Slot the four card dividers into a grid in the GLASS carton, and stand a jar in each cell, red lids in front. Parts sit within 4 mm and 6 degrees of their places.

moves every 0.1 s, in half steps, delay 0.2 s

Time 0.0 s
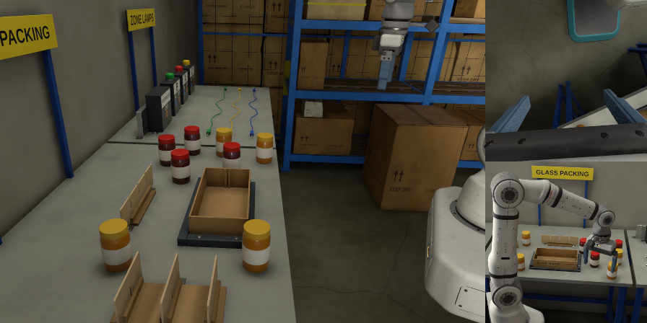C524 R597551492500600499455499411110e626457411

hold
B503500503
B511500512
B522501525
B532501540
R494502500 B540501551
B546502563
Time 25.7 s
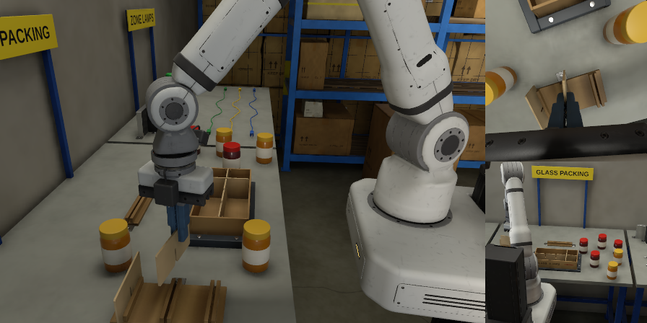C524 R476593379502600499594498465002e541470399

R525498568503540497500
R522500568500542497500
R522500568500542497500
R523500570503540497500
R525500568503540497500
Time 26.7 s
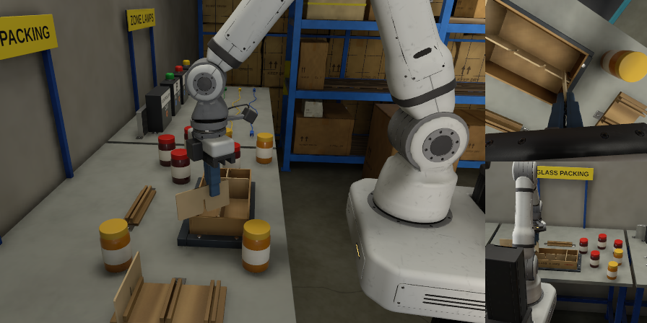C524 R488592414505600499546497411002e549465414

R522500568503542497500
R522500568503542497500
R522500565503540497500
R520498557503534497500
R517498544504526499500
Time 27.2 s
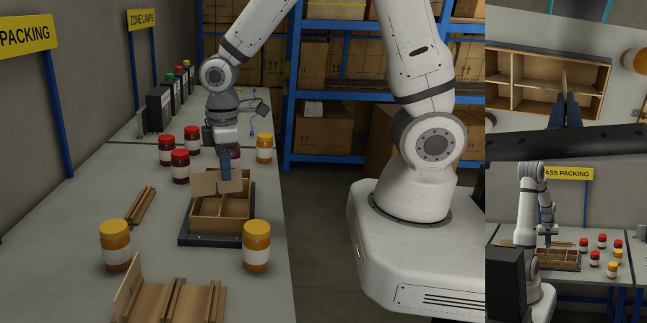C524 R494592432507600499511498401002e552465421

R508500525503514500500
hold
hold
hold
hold
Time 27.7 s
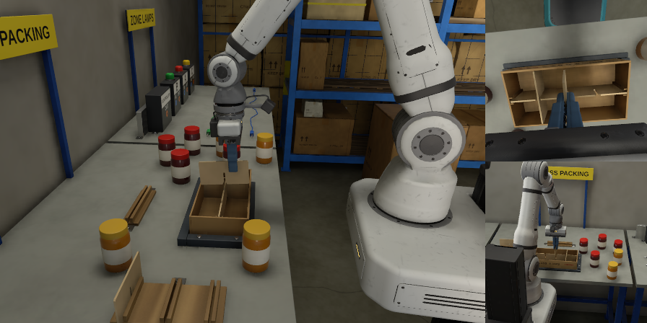C524 R497592440507600499495500400002e552465423

R502512499
R500522497
R499522498
R497514500
R497512500
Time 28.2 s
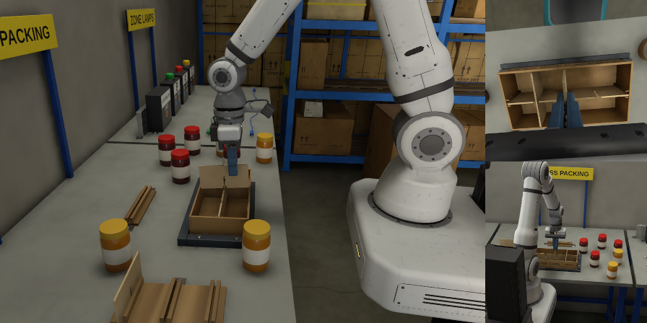C524 R496596439507600499495500400002e550466424

R500514500
R502520499500500503500
R504526499500500506500
R504534499501500507500
R503540500501500507500
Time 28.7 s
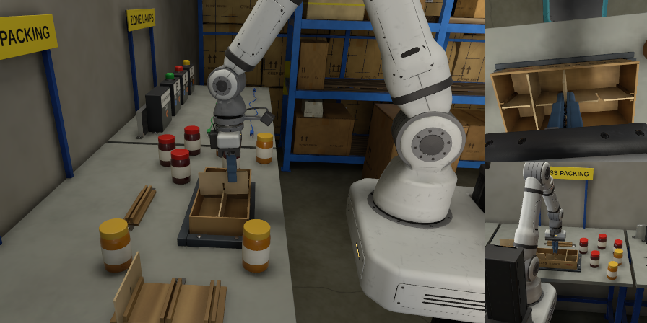C524 R497600439505600499495499400002e547467424

R501540502501500507500
R501538502500500506500
R502530499
R499518498500500503500
R500508500
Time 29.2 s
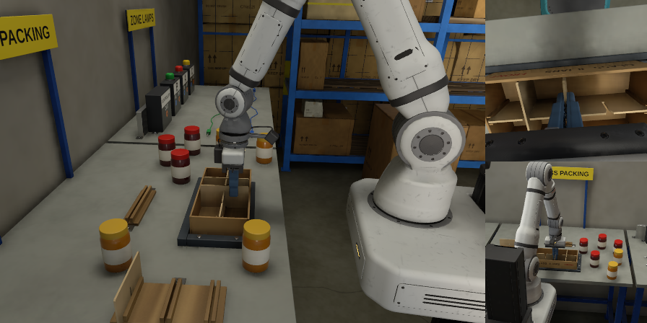C524 R497610439501600499495499400002e541470427

hold
hold
hold
R500500500500500500513
hold
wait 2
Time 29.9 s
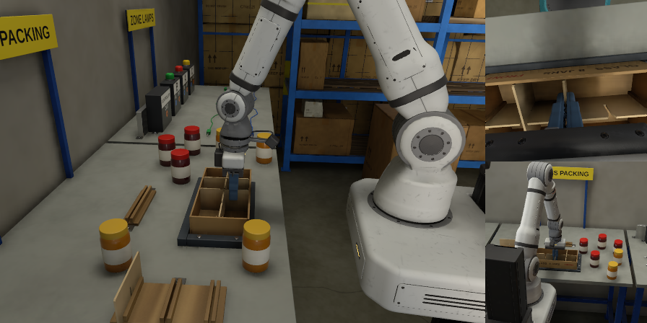C524 R497611439500600499495499400002e541471427

hold
hold
R500486500500498500513
R500460500500494500500
R498436494500484500500
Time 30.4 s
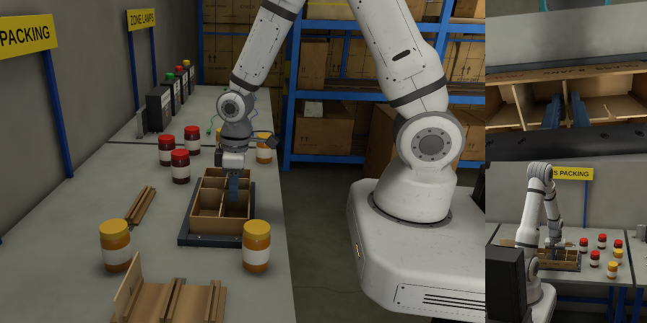C524 R497611439500600499495499400019e541470427

R493426485500472500500
R482438470502464499500
R472460453502460499500
R465480438500458500500
R459492432500458500500
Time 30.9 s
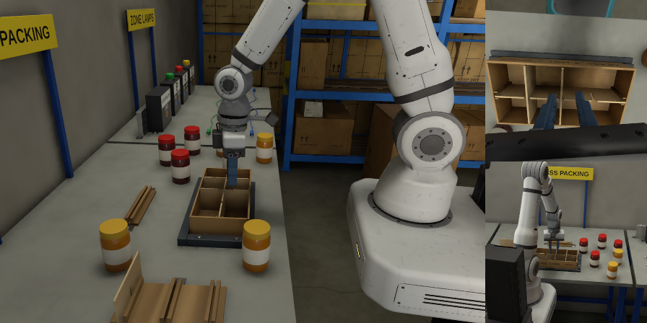C524 R495596435500600500517500401028e551465421

R458498430500460500500
R457500429498460501500
R458502430498460501500
R459502432500460500500
R458500430500460500500
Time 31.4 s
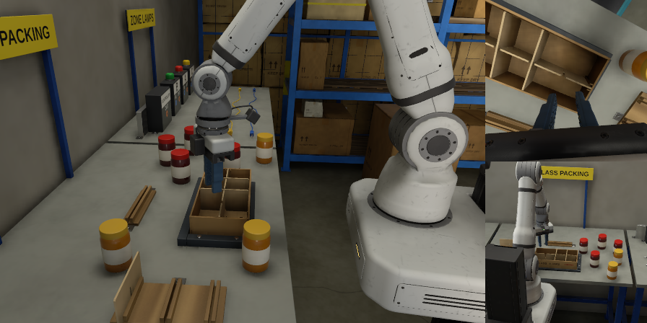C524 R485594419500600500548500412028e547466415

R458502430500458500500
R458502430497458500500
R458502430497460500500
R459502432500460500500
R459502432501460502500
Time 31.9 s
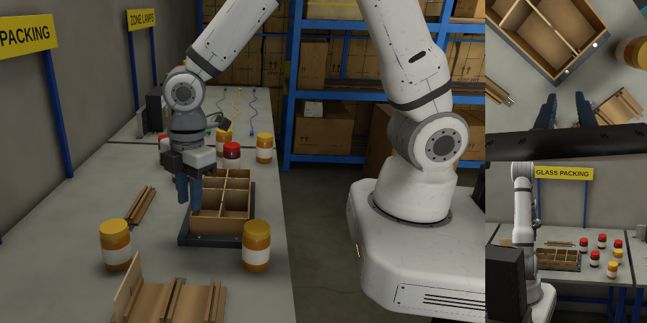C524 R473595400500600500579499438028e538471406

R458504430498460501500
R458504430498460501500
R459506432500460500500
R461510431500460500500
R463514439500462500500
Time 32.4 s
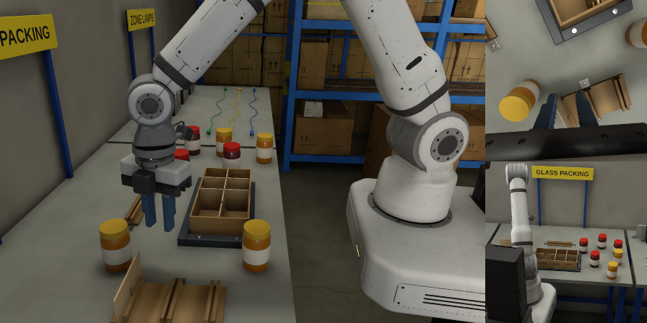C524 R463596382500600500596500470028e531477398

R471516454498470501500
R482514470498480501500
hold
hold
R500498500
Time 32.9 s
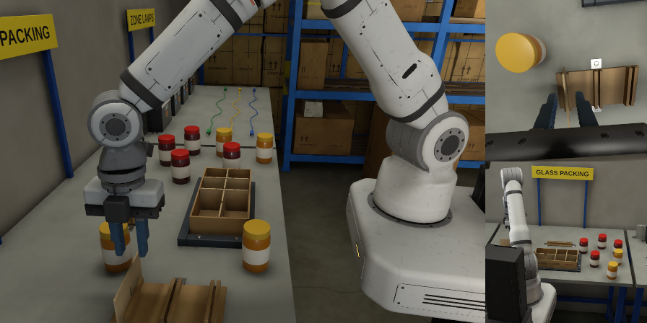C524 R456599370500600500600500496028e525483392

hold
R500510500
R501530502
R501546502499502498500
R500548500
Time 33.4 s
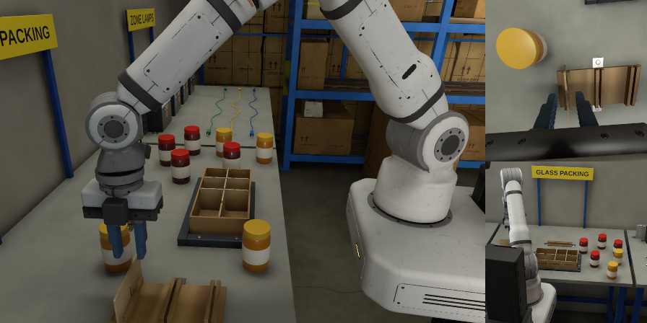C524 R456601370500600499600500496028e524484392

R498536501500500500472
R500520500
R500508500
hold
hold
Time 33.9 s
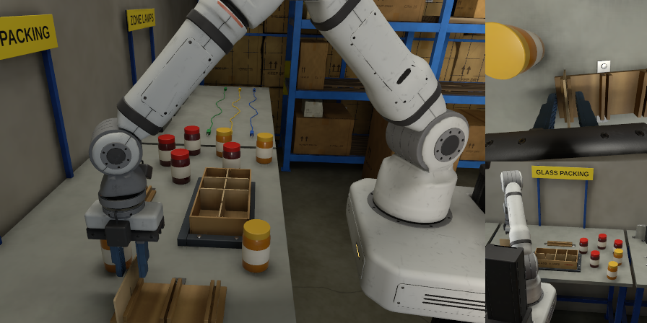C524 R455610370501600499600499496019e520488391

hold
hold
hold
hold
R501470502500502500500
R503440503500506500500
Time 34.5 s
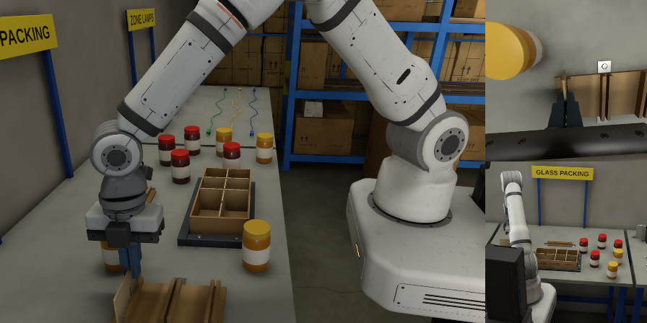C524 R455610370501600499600499496002e520488391

R510430512500518500500
R518444524500532497500
R527460537500540497500
R532470546500542497500
R539480551500540497500
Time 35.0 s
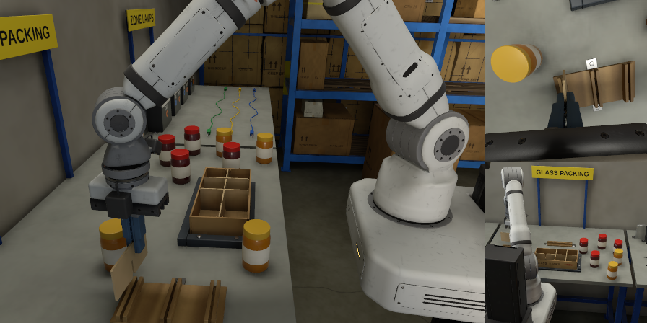C524 R459596374501600499597498476002e528480395

R539488551500540497500
R539492551503542497500
R540492552503542497500
R540494552502540499500
R539498554500540497500
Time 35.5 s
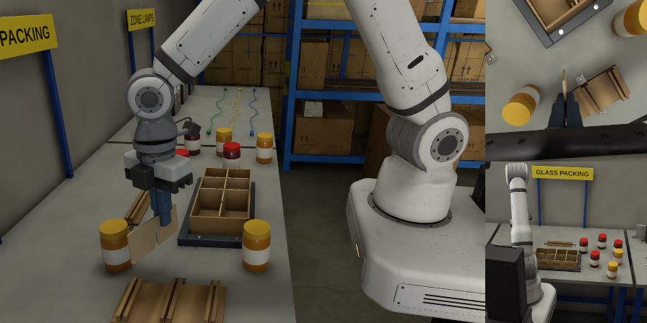C524 R469593387503600499582497443002e536473402

R537498552502542496500
R537500552503542497500
R540500552503540497500
R540500552502540499500
R539498554502540499500
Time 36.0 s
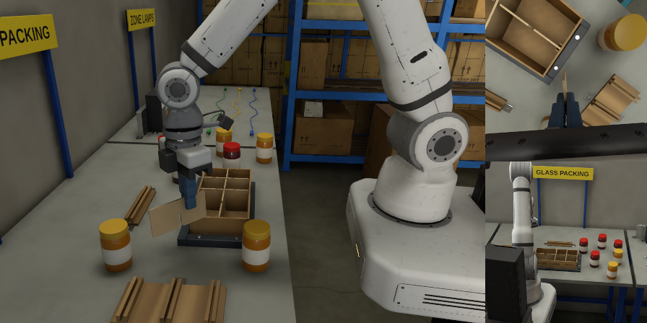C524 R479592401505600499556497417002e542469408

R539498554503540497500
R540500552503542497500
R539500551503542497500
R537500552503540497500
R537500552503540497500
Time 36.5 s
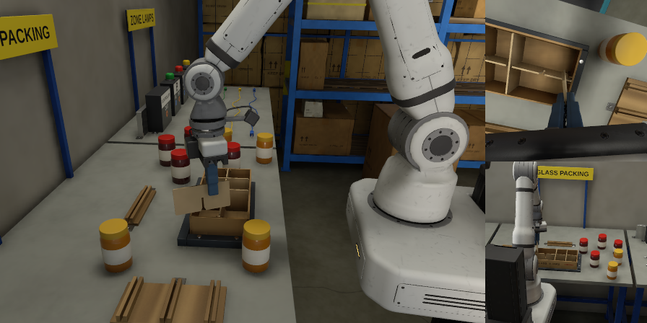C524 R489592415506600499522498402002e549466413

R532500543503534497500
R526498533502526499500
R514500517502514499500
R505500506
R500500500
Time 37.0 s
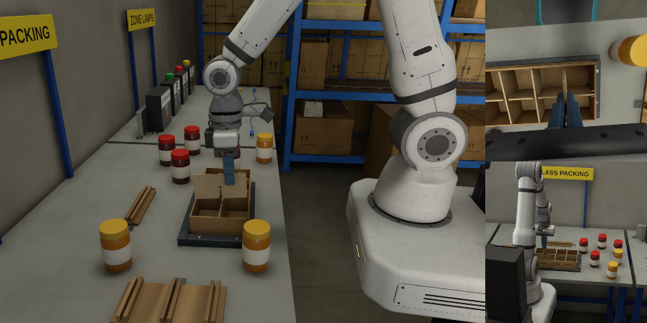C524 R496592424507600499495499400002e553464417

hold
R500502500
R502512499
R500522497
R499522498
R497516500
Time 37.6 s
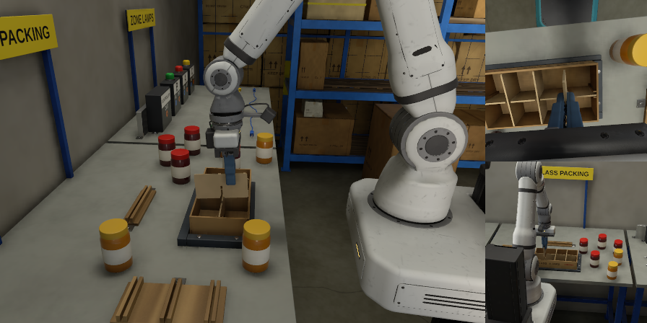C524 R496594424508600499495500400002e551465417

R498510501
R500512500
R502520499500500503500
R504528499501500507500
R504534499501500507500
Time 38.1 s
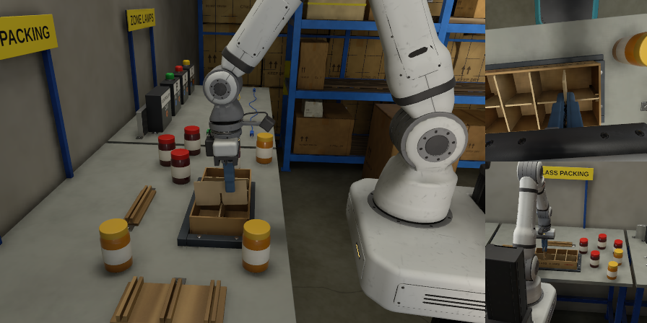C524 R496598424507600499495500400002e548466418

R504538499501500507500
R500540500500500506500
R501538502500500506500
R501530502
R500520500500500503500
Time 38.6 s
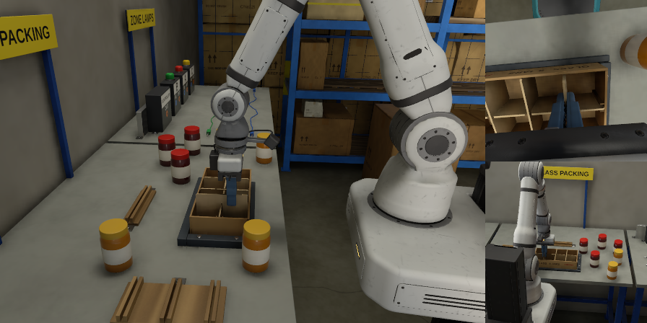C524 R496607424502600500495500400002e543468418

hold
hold
hold
R500502500500500500513
hold
hold
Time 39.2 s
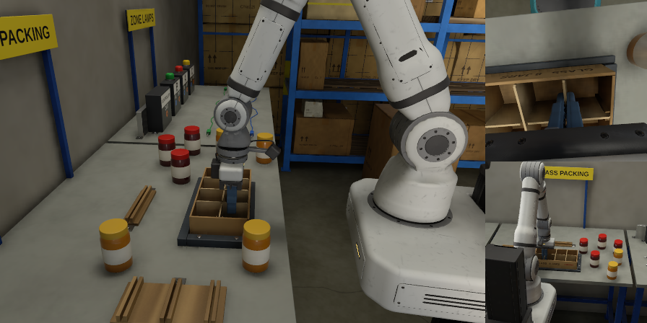C524 R496611424500600500495500400002e540470419

hold
hold
hold
R500486500500498500500
R502462499500494500500
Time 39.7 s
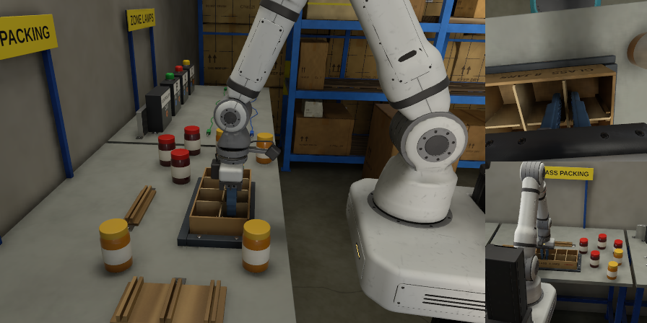C524 R496611424500600500495500400015e540470419

R505442493501486502540
R507434483501474502540
R511440470500464500540
R516452454499462498540
R524468442500462500540
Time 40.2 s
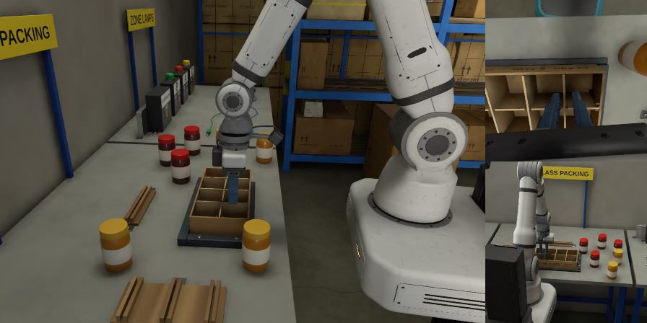C524 R497600422499600500509500400027e553464416

R526482435500462500535
R526490432500462500500
R525496431499462498500
R526500432499460498500
R526500432500460500500
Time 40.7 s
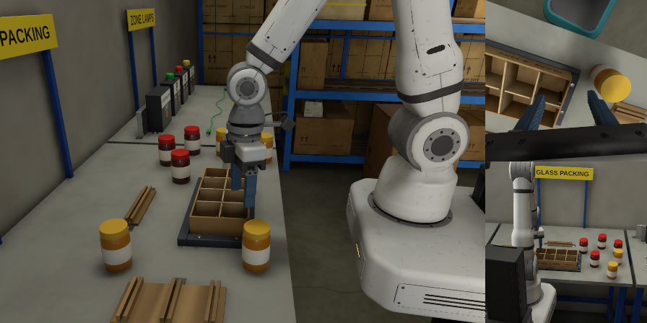C524 R503593407500600500542500409072e561461410

R523500438500466500500
R519500449500472500500
R512500468499482498500
R507500486
hold
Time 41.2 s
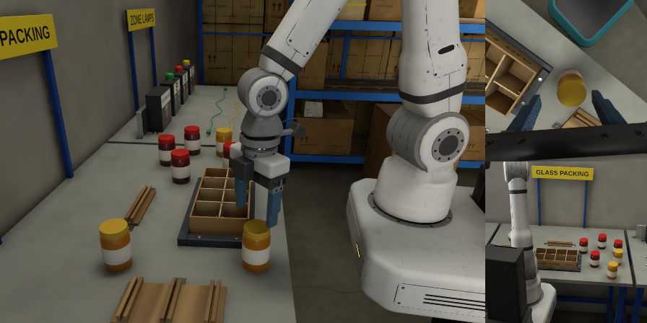C524 R509593391500600500567500426076e564460405

R500500500
hold
R498510501
R498530504
R498544504
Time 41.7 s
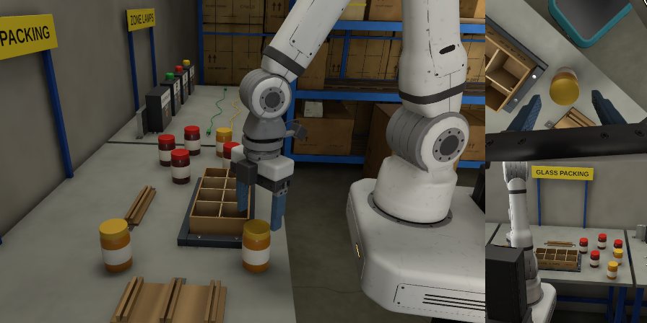C524 R510594390500600500568500427076e563461405

R498546504
R501536502500500500466
R500522500
hold
hold
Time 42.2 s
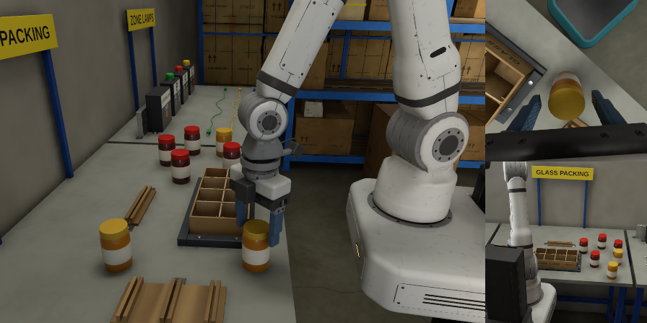C524 R509604391501600500568499427075e554464403

hold
hold
R500500500
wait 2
R498470501
R495440507
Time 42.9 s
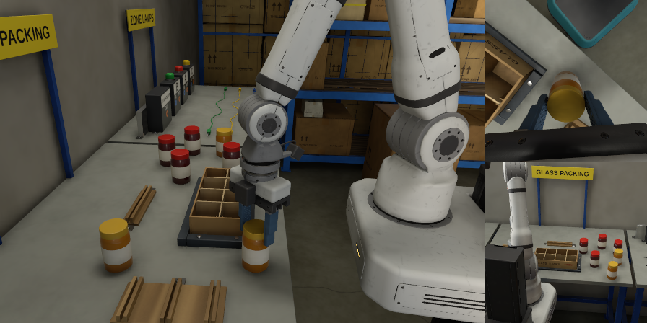C524 R509604391501600500568499427053e554464403

R481416521
R465414539
R442432558
R428458573
R421482579
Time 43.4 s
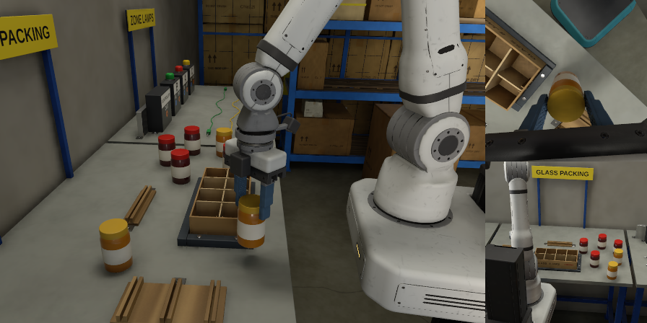C524 R504587396501600499568499427053e565460409

R421494579
R433500569
R450500552
R472500529
hold
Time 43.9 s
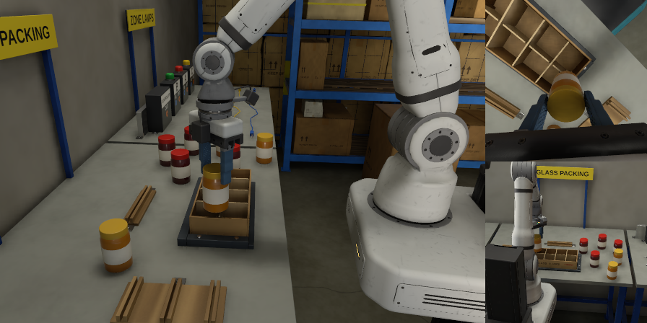C524 R485584415501600499568499427053e554463414

hold
hold
hold
R500508500
R500518497500500503500
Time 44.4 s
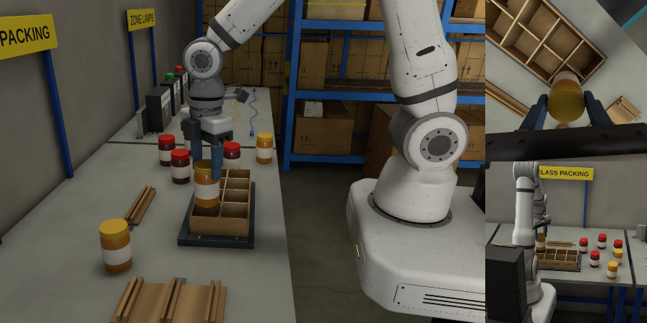C524 R483584417500600500568499427053e553464414

R500528497
R500532500
R500544500
R500554500
R500554500
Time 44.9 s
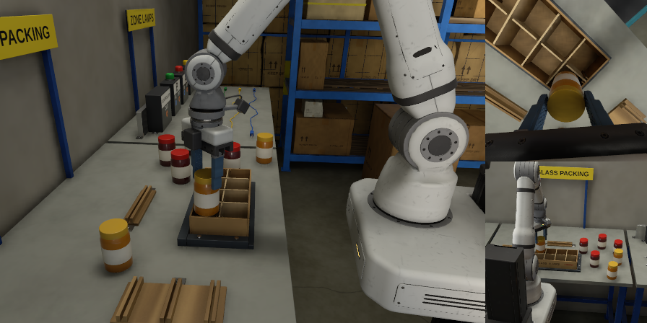C524 R483592417499600499568500427053e548466414

R500546500
R500532500
R500518500
R500506500
hold
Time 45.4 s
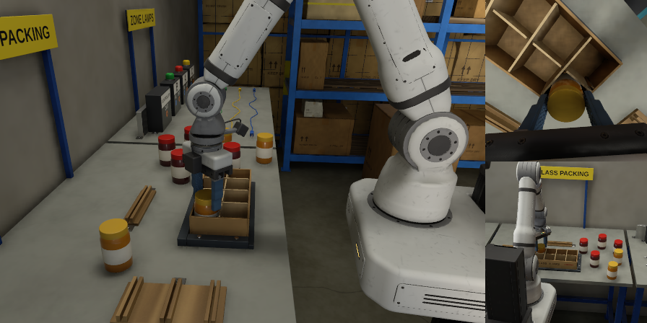C524 R483603417499600500568500427053e540470415

hold
R503500500500500500510
R503500500500500500509
hold
R500500500
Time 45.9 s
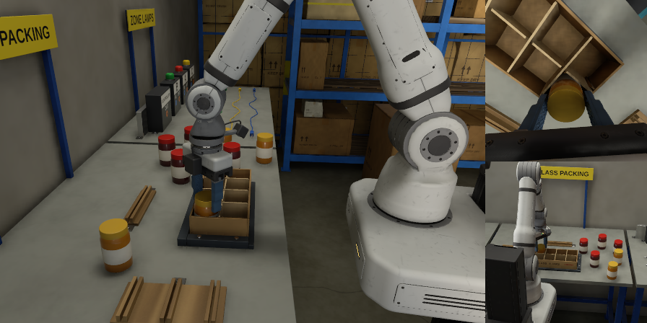C524 R483603417499600500568500427063e540470415

R499488498
R497466500
R482452489
R458456470
R432472453500500500514
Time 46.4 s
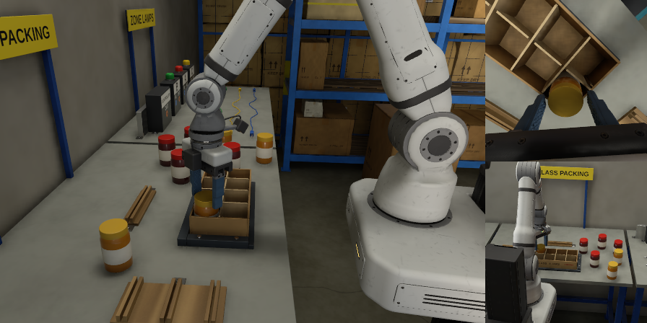C524 R482597417499600499568500427062e543468414

R416486440
R410494435
R408498434
R407500435500500500500
R407500435
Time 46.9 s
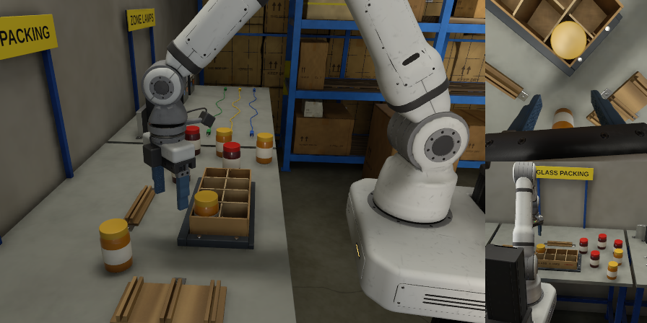C524 R461593402499600500568500427076e533474408

R416500440
R432500453
R457500471
R481500487
hold
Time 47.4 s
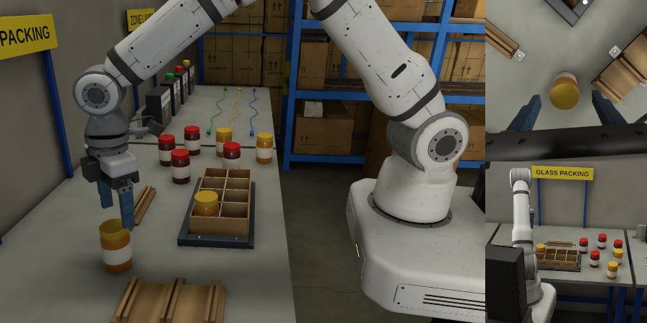C524 R442593389500600500568500427076e521485401

hold
hold
R501520504
R502540506
R501550504
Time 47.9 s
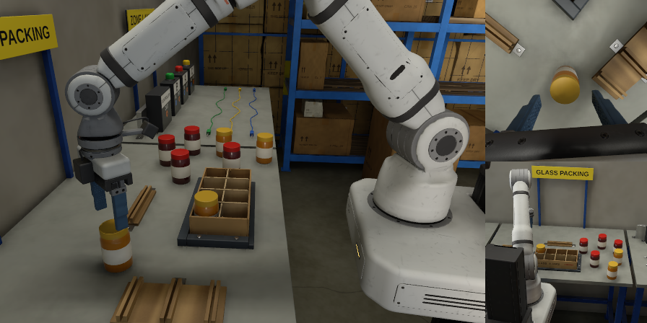C524 R442594388499600500568500427076e520486401

R501542502500500500466
R500528500
R500514500
hold
hold
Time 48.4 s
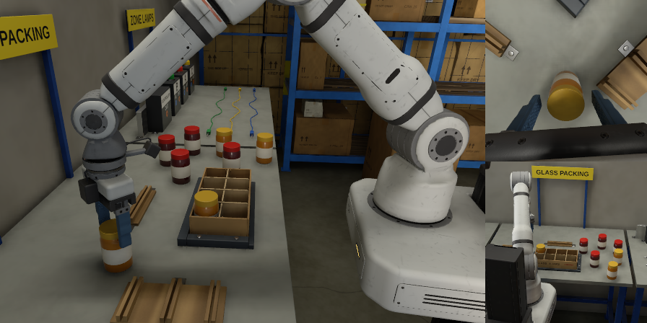C524 R442604389500600500568500427066e516489401

hold
hold
hold
hold
R500468500
R503436503
